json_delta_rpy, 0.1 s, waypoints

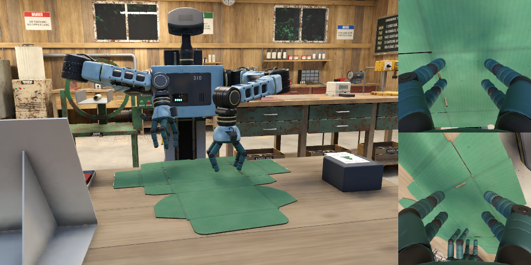R 394 -123 89, 37 4 -93, -81 50 -30, 57, tips 19 -37 132, 19 36 131, -19 36 131, -19 -36 131. L 519 63 37, 0 0 -100, 0 -100 0, 56, tips 19 36 131, 19 -36 131, -19 -37 132, -19 36 131. Base. Camera 1435 -177 334, -97 16 -20, 17 99 -1

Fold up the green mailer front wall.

{"right": {"position": {"x": -40.0, "y": 35.3, "z": -15.5}, "rotation": {"roll": -7.5, "pitch": -0.7, "yaw": 14.3}, "thumb": {"thumb_x": -0.4, "thumb_y": 0.0, "thumb_z": -0.5}, "index": {"index_x": 0.0, "index_y": 0.6, "index_z": 0.4}, "middle": {"middle_x": 0.0, "middle_y": 0.6, "middle_z": 0.4}, "ring": {"ring_x": 0.0, "ring_y": -0.6, "ring_z": 0.4}}, "left": {"position": {"x": -0.1, "y": 0.1, "z": 0.2}, "rotation": {"roll": -0.3, "pitch": -0.1, "yaw": 0.1}, "grip": 0.51, "thumb": {"thumb_x": 0.0, "thumb_y": 0.4, "thumb_z": 0.5}, "index": {"index_x": 0.0, "index_y": -0.3, "index_z": 0.0}, "middle": {"middle_x": 0.0, "middle_y": 0.7, "middle_z": -0.6}, "ring": {"ring_x": 0.0, "ring_y": 0.4, "ring_z": 0.0}}, "base": {"forward": -0.1, "left": 0.3, "turn_left": 0.0}}
